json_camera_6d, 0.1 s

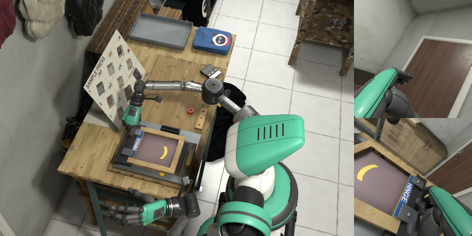R -196 58 1948, -3 61 79, -34 74 -58, 27, tips 16 18 106, 16 76 107, 6 43 74, -10 40 65, -21 39 59. L -170 258 1300, -92 -26 28, 36 -36 86, 96, tips 15 12 123, 21 -106 124, 4 -106 125, -13 -107 122, -28 -104 102. Base. Camera 1640, 4 -62 -78
{"right": {"position": [-0.196, 0.058, 1.948], "rotation": [0.941, 0.284, -0.183, -0.336, 0.739, -0.584], "gripper": 0.027, "thumb": [0.016, 0.018, 0.106], "index": [0.016, 0.076, 0.107], "middle": [0.006, 0.043, 0.074], "ring": [-0.010, 0.040, 0.065], "little": [-0.021, 0.039, 0.059]}, "left": {"position": [-0.170, 0.258, 1.300], "rotation": [0.124, -0.895, -0.428, 0.364, -0.360, 0.859], "gripper": 0.096, "thumb": [0.015, 0.012, 0.123], "index": [0.021, -0.106, 0.124], "middle": [0.004, -0.106, 0.125], "ring": [-0.013, -0.107, 0.122], "little": [-0.028, -0.104, 0.102]}, "base": [0.000, 0.000, 0.000]}

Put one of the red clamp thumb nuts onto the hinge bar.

{"right": {"position": [-0.195, 0.043, 1.929], "rotation": [0.941, 0.284, -0.184, -0.337, 0.739, -0.583], "gripper": 0.027, "thumb": [0.016, 0.018, 0.106], "index": [0.016, 0.076, 0.107], "middle": [0.006, 0.043, 0.074], "ring": [-0.010, 0.040, 0.066], "little": [-0.021, 0.039, 0.060]}, "left": {"position": [-0.170, 0.258, 1.300], "rotation": [0.124, -0.895, -0.428, 0.364, -0.360, 0.859], "gripper": 0.096, "thumb": [0.015, 0.012, 0.123], "index": [0.021, -0.106, 0.124], "middle": [0.004, -0.106, 0.125], "ring": [-0.013, -0.107, 0.122], "little": [-0.028, -0.104, 0.102]}, "base": [0.000, 0.000, 0.000]}
